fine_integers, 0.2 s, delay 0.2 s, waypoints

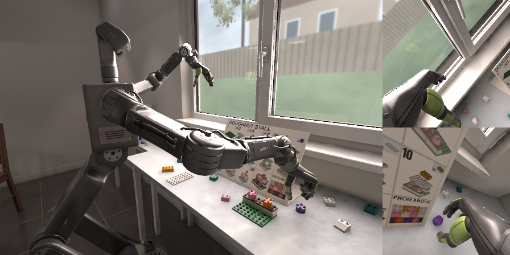R 603 -426 827, -2 0 -100, 98 -22 -2, 43, tips 15 17 124, 24 76 125, 6 76 125, -10 40 65, -21 40 57. L 542 234 1216, 0 0 -100, -100 0 0, 96, tips 15 12 123, 21 -106 124, 4 -106 125, -13 -107 122, -28 -104 102. Base. Camera 31 -883 1234, 35 91 -22, 93 -36 -3
60255,-42553,82696,-24440,-19526,146,4324,1487,1744,12429,2352,7554,12479,631,7582,12496,-958,4004,6481,-2143,3982,5738,54247,23407,121622,22220,-22190,-40,9600,1505,1197,12309,2110,-10564,12424,402,-10618,12530,-1254,-10692,12153,-2814,-10436,10223,0,0,0

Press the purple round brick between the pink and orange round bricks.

61776,-42540,80625,-24620,-19604,31,4326,1471,1759,12429,2350,7638,12477,637,7569,12492,-957,4005,6571,-2146,3879,5939,54201,23474,121622,22222,-22188,-9,9600,1501,1196,12309,2111,-10564,12424,402,-10617,12531,-1256,-10692,12153,-2816,-10435,10223,-14,0,1
